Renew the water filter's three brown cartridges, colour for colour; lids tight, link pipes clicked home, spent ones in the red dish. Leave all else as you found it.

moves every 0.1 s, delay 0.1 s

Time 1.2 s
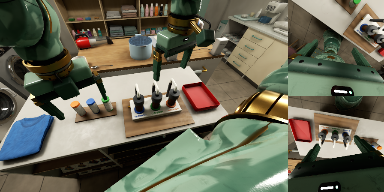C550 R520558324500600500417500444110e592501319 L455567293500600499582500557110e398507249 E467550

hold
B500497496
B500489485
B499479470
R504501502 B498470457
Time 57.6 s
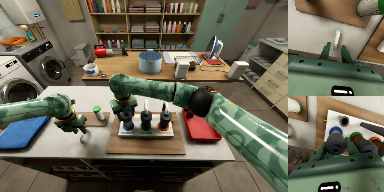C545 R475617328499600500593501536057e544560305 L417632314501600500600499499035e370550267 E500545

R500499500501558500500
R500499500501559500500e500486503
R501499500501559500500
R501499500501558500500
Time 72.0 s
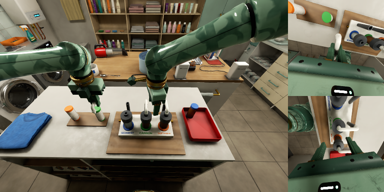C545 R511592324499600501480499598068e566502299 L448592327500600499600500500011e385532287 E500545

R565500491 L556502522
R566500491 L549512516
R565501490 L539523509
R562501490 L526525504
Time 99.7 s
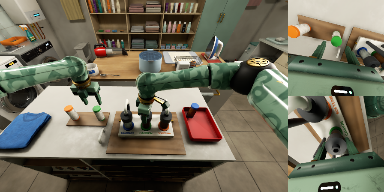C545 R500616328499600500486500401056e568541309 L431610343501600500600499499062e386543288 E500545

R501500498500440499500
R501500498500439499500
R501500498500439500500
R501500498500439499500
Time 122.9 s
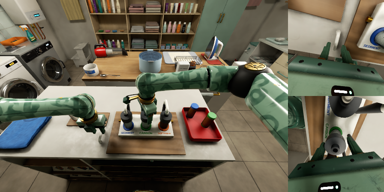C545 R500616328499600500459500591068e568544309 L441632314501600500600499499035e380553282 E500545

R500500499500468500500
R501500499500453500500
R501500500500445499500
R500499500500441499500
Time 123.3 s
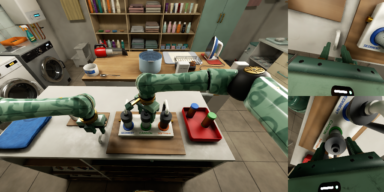C545 R500616328499600501419499559068e569547308 L441632314501600500600499499035e380553282 E500545

R499499499500441500500
R500500499499441500500
R501500500500441499500e500515498
R500500500500441499500
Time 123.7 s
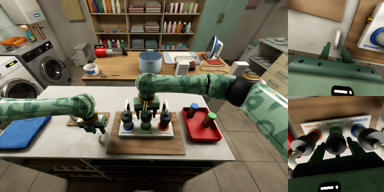C545 R500616329499600500403499477068e569552308 L441632314501600500600499499035e380553282 E500545

R500500499500441500500
R500500499500441500500
R500500499500440500500
R500500499500440499500e498515496
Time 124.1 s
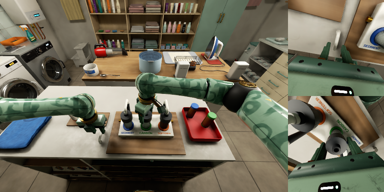C545 R500616328499600501454500411068e570557307 L441632314501600500600499499035e380553282 E500545

R500500500500441499500
R500500500500441500500
R500500499499441500500
R500500499500441500500
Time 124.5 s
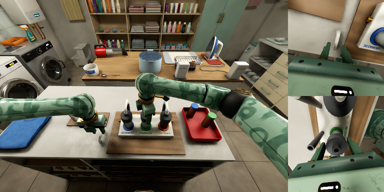C545 R500616329499600500538501408068e569563305 L441632314501600500600499499035e380553282 E500545

R500500499500441500500e497514496
R500500499500441500500
R500500500500440500500
R500500500500441500500
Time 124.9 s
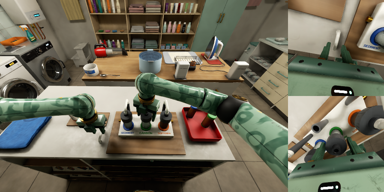C545 R500616328499600500595501469068e568568304 L441632314501600500600499499035e380553282 E500545

R500499500500441500500e496513495
R500500499500441500500
R500500499500440500500
R500500499500440500500
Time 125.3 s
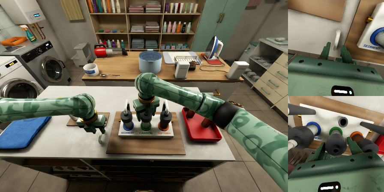C545 R500616328499600500586500552068e567573302 L441632314501600500600499499035e380553282 E500545

R500500499500440500500e495513494
R500500500500441500500
R500500500500443500500
R500499499500449500500e494511494
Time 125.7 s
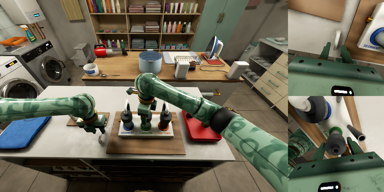C545 R500616329500600500516500599068e565578299 L441632314501600500600499499035e380553282 E500545

R500499499500458500500
R500500499500475500500
R500500500500491500460
R500500500500499500460
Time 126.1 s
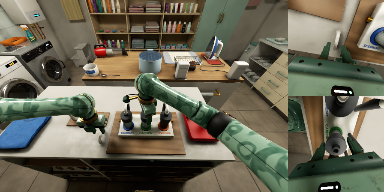C545 R500616328499600500466499594066e563582297 L441632314501600500600499499035e380553282 E500545

R500500500500501500460
R500500500500501500490
R500500500500503500490
R500500500500516500490
R500500500500531500500
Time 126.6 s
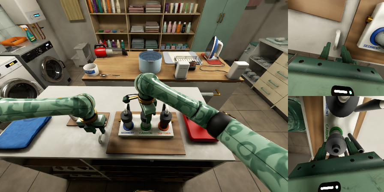C545 R500616328499600500468499595057e563582297 L441632314501600500600499499035e380553282 E500545

R501500500500545500500
R501500500500554500500e505490505
R501500500500557500500
R500500500501559500500
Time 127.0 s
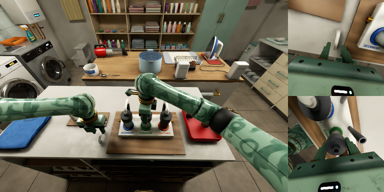C545 R500616328499600500526500597057e565578299 L441632314501600500600499499035e380553282 E500545

R500500500501558500500
R500500500500558500500e503490505
R501500500500558500500
R500500500501558500500
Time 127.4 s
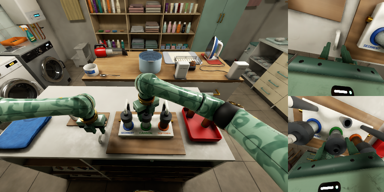C545 R500616328499600500590501544057e567573302 L441632314501600500600499499035e380553282 E500545

R500500500501559499500
R500500500500558500500e502490504
R500500500500558500500
R500500500501558499500
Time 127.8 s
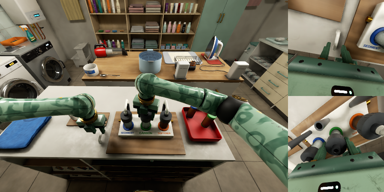C545 R500616328499600500592501462057e568568304 L441632314501600500600499499035e380553282 E500545

R500500500501559500500
R500500500500559500500e501490503
R500500501500559500500
R500500501501558500500
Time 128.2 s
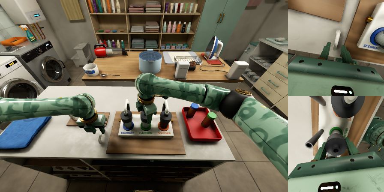C545 R500617328500600500532500405057e569563305 L441632314501600500600499499035e380553282 E500545

R500499501501558500500
R500499501501559500500
R500499501501559500500
R500499501501559500500e500490502
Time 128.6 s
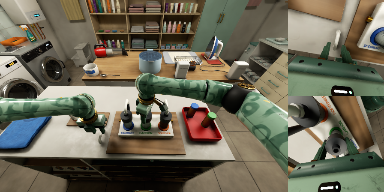C545 R500617328499600500450500413057e569558307 L441632314501600500600499499035e380553282 E500545

R500499501501559500500
R500499502501558500500
R500499502501558499500
R500499502501558499500
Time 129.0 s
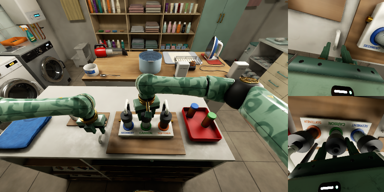C545 R500617328499600500402499480057e569554308 L441632314501600500600499499035e380553282 E500545

R500499502501558499500
R501499502501558499500
R501499502501556499500
R500499501500554500500e495480502
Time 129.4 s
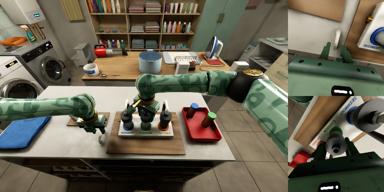C545 R500617328499600500420499560057e568548309 L441632314501600500600499499035e380553282 E500545

R499499500500545500500e480450502
R499498500500534500500e464425497 Le500500500
R500498501500527500500e457429490
R501497502501518499500e469457490
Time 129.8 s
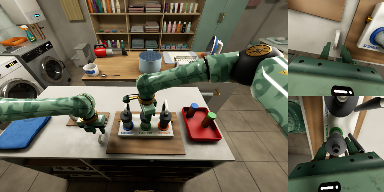C545 R499617328499600499473500596057e561529309 L440632314501600500600499499035e380553282 E500545

hold
hold
hold
R500497502501499499512
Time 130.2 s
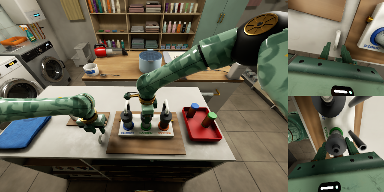C545 R500617328499600499489500599057e554518306 L441632314501600500600499499035e380552282 E500545

hold
hold
hold
R500500499500498500500 L500500500
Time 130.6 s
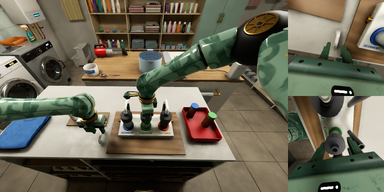C545 R500617328499600500489500599069e553518306 L441632314501600500600499499035e380552282 E500545

R500500499500485500500 L500505500
R500500499500469500500 L501511501
R500500499500454499500 L501519501
R501500500500445499500 L502525500
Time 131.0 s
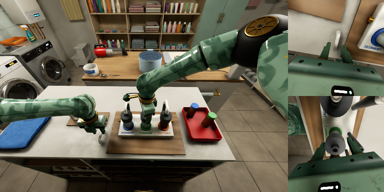C545 R500617328499600500468500595069e555520307 L441634314501600500600499499035e381554282 E500545

R501500500500441500500 L501523500
R500500499500441500500e512517503 L500517500
R500500499500440500500 L500509499
R500500499500440499500 L500503499501500500465
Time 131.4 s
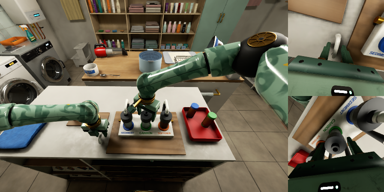C545 R500617328499600500409499541069e561527308 L441643314501600499600499499035e383559283 E500545

R501500500500441499500
R500500499500440500500
R500500500500440500500
R500500499500440500500
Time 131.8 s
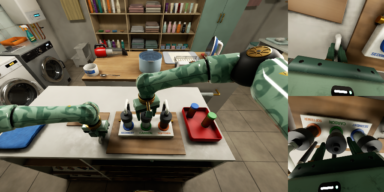C545 R500617328499600501410500456069e565535309 L441644314501600500600499499011e383559283 E500545

R500500499500440499500
R500500499500440499500
R500500500500440500500
R500500500500441500500
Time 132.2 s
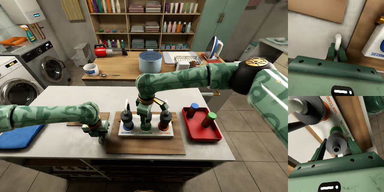C545 R500617328500600500477500403069e567542309 L441644314501600500600499499011e383559283 E500545

R500500500500440499500
R500500499500440499500 L500499500
R500500499500440500500 L500493500
R500500499500440500500 L500485500
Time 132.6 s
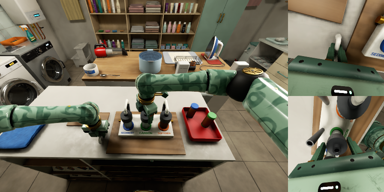C545 R500617328500600500559500419069e568548308 L441644314501600500600499499011e383559283 E500545

R500500499500440500500 L500470500
R500500499500441500500 L500457499
R500500500500441500500 L500448498
R500500499500440500500 L500443498
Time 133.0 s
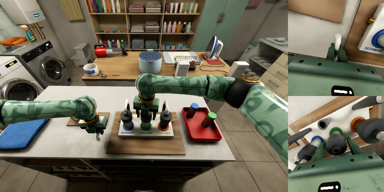C545 R500617328499600500600501493069e569554307 L441633314501600501600499499011e381553282 E500545

R500500499500440500500 L500442498
R500499500500440500500 L500443497
R500500500500440500500 L499444497
R500500499500441500500 L499449497
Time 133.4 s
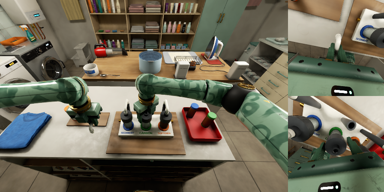C545 R500617329499600500569500572069e569559306 L441609314501600501600499500011e378541280 E500545

R500500499500447500500 L500461498
R500500499500456500500 L500474498
R500500500500474500500 L500487499
R500500500500490500460
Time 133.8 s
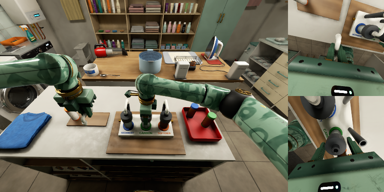C545 R500617328499600500500500600069e569564305 L440593313501600500600499500011e377533279 E500545

R500499500500499500460
R500499500500500500460
R501499501501500499490
R501499501501502499490
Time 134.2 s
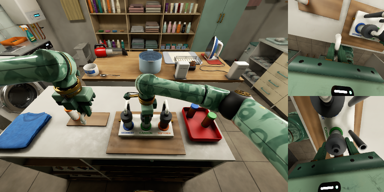C545 R500617328499600500491500600057e569564305 L440592313500600500600500500011e377532279 E500545

R501499501500515500490
R501499501501531500500
R501499501501545500500
R501499501501554500500
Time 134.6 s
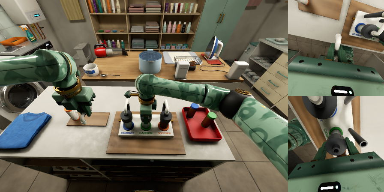C545 R500617328499600500511500599056e569563305 L440592313500600500600500500011e377532279 E500545

R501499501501558500500
R501499501501559500500
R501499501501560500500
R501499501501560499500
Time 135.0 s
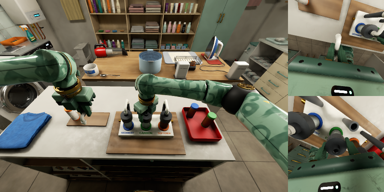C545 R500617328499600500579501561056e569559306 L440592313500600500600500500011e377532279 E500545

R501499501501560499500
R501499501501559499500
R501499501501560499500
R500499501501560499500
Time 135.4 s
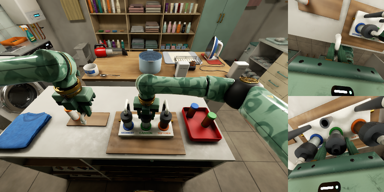C545 R500617328499600500598501481056e569554308 L440592313500600500600500500011e377532279 E500545

R500499501500559499500e495482503
R500499501500560500500
R500499501500560500500
R500498501500559500500
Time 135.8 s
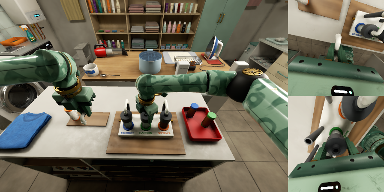C545 R500618328499600500550501413056e568547309 L440592313500600500600500500011e377532279 E500545

R500498501500559500500
R500498501500559500500 L500499500
R500498501500560500500
R500498502500560500500
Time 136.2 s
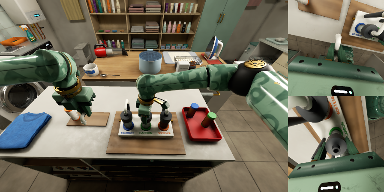C545 R500618328499600500469500405056e567542309 L440592313500600500600500500011e377532279 E500545

R500498502501560500500
R500498502501559500500e491481500
R500498502501559500500
R500498502501559500500
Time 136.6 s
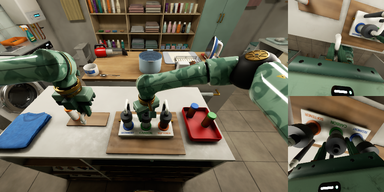C545 R500618328500600500408500461056e564535309 L440592313500600500600500500011e377532279 E500545

R500498502501560500500
R500498502501559500500
R500498502501559500500
R500498502501560500500e486478496 Le500499500
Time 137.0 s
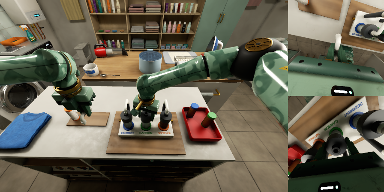C545 R500618328500600500410500543056e561529309 L440592313500600500600500500011e377532279 E500545

R500497502501560500500
R500497502501559500500e481477494
R500497501500552500500e469467488
R500497501500544500500e454461481
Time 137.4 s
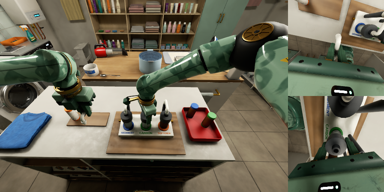C545 R500619328499600500472500596056e555521307 L440592313500600500600500500011e377532279 E500545

R500497502501530499490
R499497502501514500490
R499497502500505500490
hold
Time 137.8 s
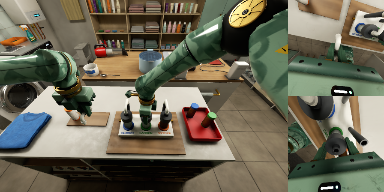C545 R500618328500600500512500599057e543511302 L440592313501600500600499500011e377532279 E500545

hold
hold
hold
R500497502501502501512
hold
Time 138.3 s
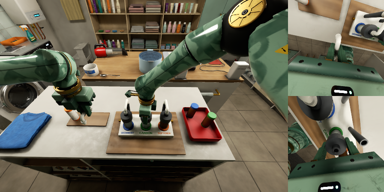C545 R500618328500600500513500599056e542511302 L440592313500600500600500500011e377532279 E500545

hold
hold
R500500499500498500500
R500500499500485499500
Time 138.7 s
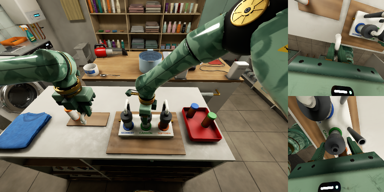C545 R500618329499600501514500599068e543510302 L440592313500600500600500500011e377532278 E500545

R500500499500469499500e517510507
R501500500500460500500
R501500500500460500500
R500500500500474500500
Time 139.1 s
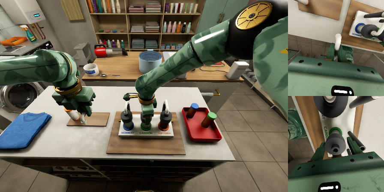C545 R500618328500600500476500597068e548514304 L440592313501600500600499499011e377532278 E500545

R499500500500490500460
R500500500500499500460
R500499499500501500460
R501499499
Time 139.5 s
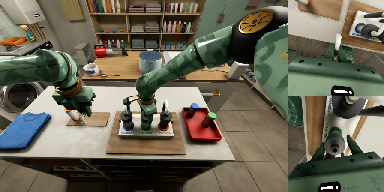C545 R500618329500600500454499589068e551517305 L440592313501600500600499500011e377532279 E500545

R500499499500500500500
R500500501500500500460
R499500502501501500490
R499500502501511500490
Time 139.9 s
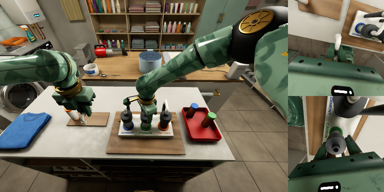C545 R500618328500600500455500589057e550517305 L440592313500600500600500500011e377532279 E500545

R499500502501523501490
R499500501501530501500
R498499501500531500500
R498499502500522501500
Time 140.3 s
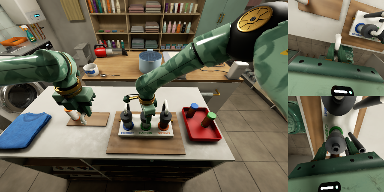C545 R500618328500600500477500597057e548515304 L440592313500600500600500500011e377532279 E500545

R498499502501512501500
hold
hold
R499499502501503500511
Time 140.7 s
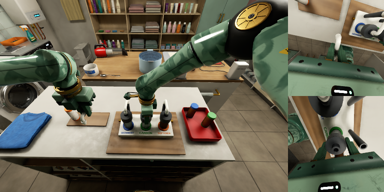C545 R500618328500600500494500600057e547514304 L440592313500600500600500500011e377532279 E500545

hold
R500499500500502500500
R501492500
R501481500500499500500
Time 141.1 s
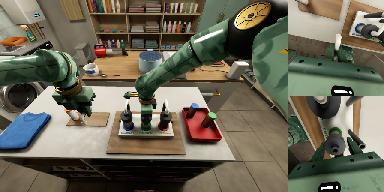C545 R500618328500600500496500600068e547513303 L440592313501600500600499500011e377532278 E500545

R500464499500496500500
R500451499500494500500 L501500500
R506450499500494500500 L507499502
R515457497500496500500 L516499505
